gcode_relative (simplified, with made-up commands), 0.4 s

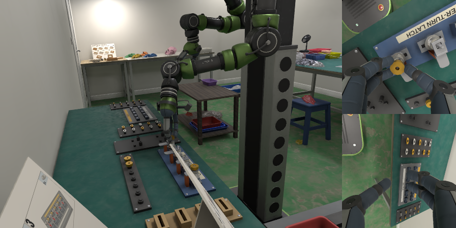R 224 -198 248, 47 7 -88, 87 12 48, 26, tips 0 -22 145, 12 21 147, -12 21 147. L 432 164 70, -2 -1 -100, 58 82 -2, 16, tips 0 16 145, 12 -17 147, -12 -16 146. Base. Camera 706 1007 450, -30 -90 -31, -94 33 -6

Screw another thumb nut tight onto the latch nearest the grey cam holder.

T1 G91 G1 X0.0 Y0.0 Z0.0 A0.0 B0.0 C0.0 S25.5
T2 G91 G1 X1.1 Y-1.7 Z-0.3 A-0.1 B0.3 C-39.9 S0.6
